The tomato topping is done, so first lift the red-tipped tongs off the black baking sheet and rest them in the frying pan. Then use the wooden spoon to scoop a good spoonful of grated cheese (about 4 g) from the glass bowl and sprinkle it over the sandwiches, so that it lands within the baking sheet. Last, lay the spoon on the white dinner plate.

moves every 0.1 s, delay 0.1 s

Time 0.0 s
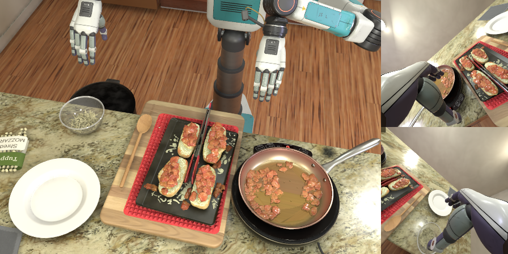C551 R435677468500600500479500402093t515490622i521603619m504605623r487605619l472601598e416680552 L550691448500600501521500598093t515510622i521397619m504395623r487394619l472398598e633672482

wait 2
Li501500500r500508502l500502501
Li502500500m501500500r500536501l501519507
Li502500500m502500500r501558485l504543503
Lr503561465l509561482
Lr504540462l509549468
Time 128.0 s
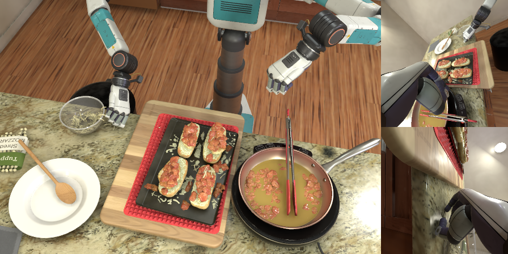C551 R432763469446580473540497409002t517532604i518563604m506536587r492531578l482532570e415694573 L563698447500600500592500538000t522455580i518450619m506463587r491469578l480468571e651678494

Rt500502500i500496499
Ri500496500
Rt501502500i501496499
Rt501503500i501496499
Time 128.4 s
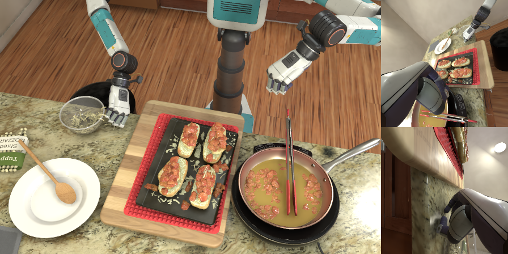C551 R432763469446580473540496409000t517535604i519559604m506536587r492531578l482532570e415694573 L563698447500600500592500538000t522455580i518450619m506463587r491469578l480468571e651678494

Rt500504500i500496499
Ri500496499
Rt500503500i500496499
Rt501503500i501496499
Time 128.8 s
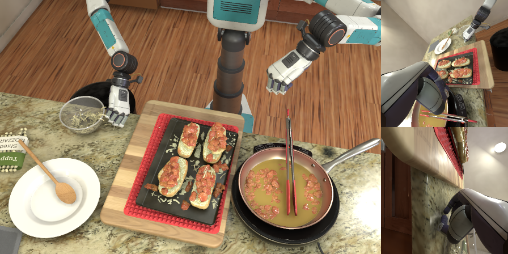C551 R432763469446580473540497409000t517539603i519555603m506536587r492531578l482532570e415694573 L563698447500600500592500538000t522455580i518450619m506463587r491469578l480468571e651678494

Ri501496499
R501501501t501503501i501496499
hold
Rt501503500
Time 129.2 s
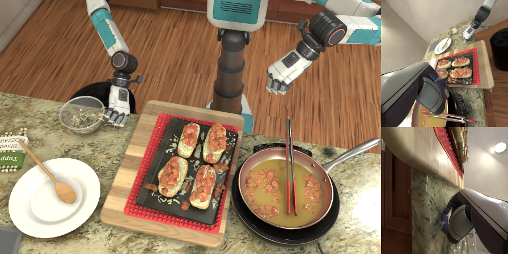C551 R432763469446580473540497409000t517541604i520551602m506536587r492531578l482532570e415694573 L563698447500600500592500539000t522455580i518450619m506463587r491469578l480468571e651678494

Rt501503500
hold
hold
Rt501502500
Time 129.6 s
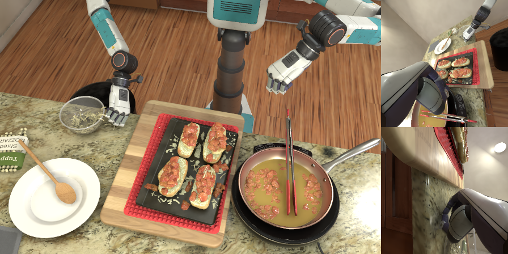C551 R432763470446580473540496409000t516542604i521551602m506536587r492531578l482532570e415694573 L563698448500600500592500538000t522455580i518450619m506463587r491469578l480468571e651678494

hold
R500500499t501500500
R500497499t502500498i500498498m500500499r500500499l501500500
R500494500t502502497i501496497m500498496r500499496l501499497
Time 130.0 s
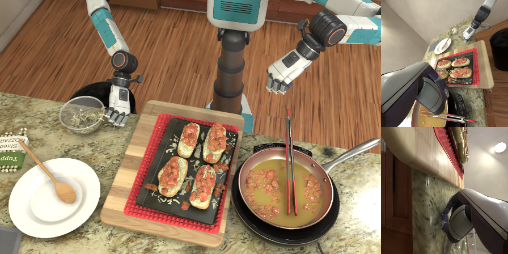C551 R432763469446580473541497409000t516541605i521551602m506536587r492531578l482532570e415694573 L563698447500600500592500539000t522455580i518450619m506463587r491469578l480468571e651678494

R501491501l502499496
R501490502i500497498m500498496r500499496
R501490501m500498496r500499496l502500496
R501491501m501498496r500499496l501499496
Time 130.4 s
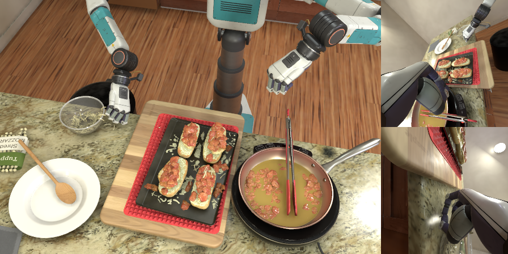C551 R433759470446580473541497409000t517541603i522550601m506534582r492530575l483531566e414692574 L563698447500600500592500539000t522455580i518450619m506463587r491469578l480468571e651678494

R501491501m501499496r500499496l501499496
R501492501t501504498m501499496r500499496l501500497
Rm500499496r500499496l501500498
R500499500m500500496r500499496l500501498
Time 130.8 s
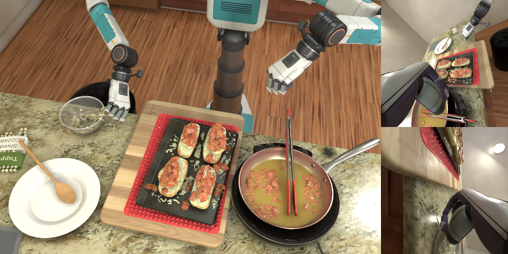C551 R433756470446580473541497409000t517540604i521550601m507532577r492529570l484530561e414691574 L563698447500600500592500539000t522455580i518450619m506463587r491469578l480468571e651678494

Rr500500496
Ri500500499m500500498l500501499
Rt501502499i500501500m500501500l500500501
Rm500501502r500501500l500500502
R501500501502497498500t501500500i500502501m500501503r500501502
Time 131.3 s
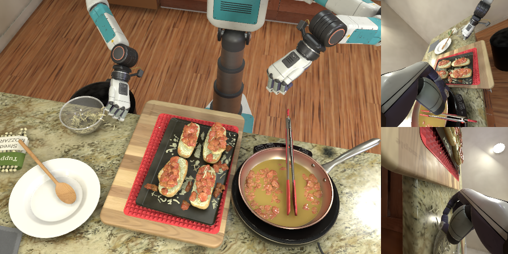C551 R433756470446580473540497409000t517540604i521551601m507533574r492529567l483531559e414691574 L563698447500600500592500539000t522455580i518450619m506463587r491469578l480468571e651678494

R503501501504493494500t500495501i499507503m499502507r499502505l500500502
R505502501506490490500t500491501i499512504m499503510r499501506l500501508
R506502501507489489500t500491500i497512503m499503509r499502505l500501505
R506501501507488489500m500502506r500501503
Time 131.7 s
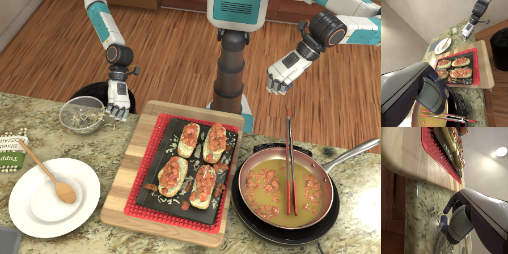C551 R435757470458587474551498414000t517534604i520560604m506535583r491530573l482531564e413688575 L563698447500600500592500539000t522455580i518450619m506463587r491469578l480468571e651678495

R505502501508488489500r500501503l500501502
R504503500508489489500r500500502l500501502 L499500499
R505503500507489489500l500501502
R504504500505491491500r500500502l500500504
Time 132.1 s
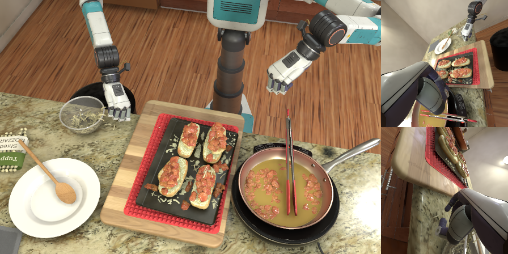C551 R438758470478595479565498424005t517530604i518565605m506537587r491532577l482532567e413687572 L563698447500600500592500539000t522455580i518450619m506463587r491469578l480468571e651678494

R502506500504494494500r500500501
R499507500503497497500
R498507500502498498500
R499506500501498498500
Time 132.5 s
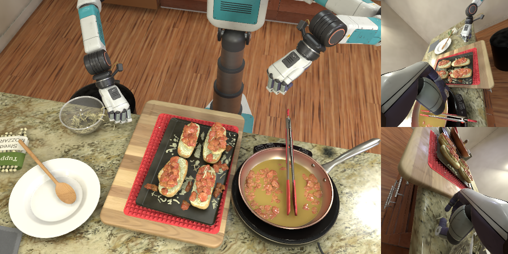C551 R438761470487598483570497429005t517530604i518565605m506537587r491532578l482532570e414689569 L563698447500600500592500538000t522455580i518450619m506463587r491469578l480468571e651678494

R499506500501499498500
R499505500501499499500
hold
hold
